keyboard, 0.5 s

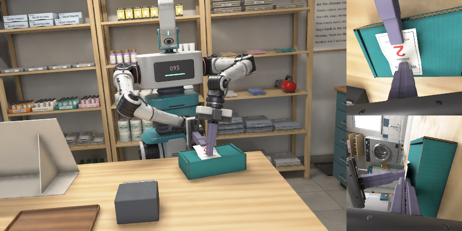R 89 415 1190, 23 11 -97, -2 99 10, 0. L 105 417 1118, -19 95 -25, 96 23 18, 0. Base. Camera 497, -2 23 97, 100 7 0

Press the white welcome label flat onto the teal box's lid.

R> z15 L> f1 z4
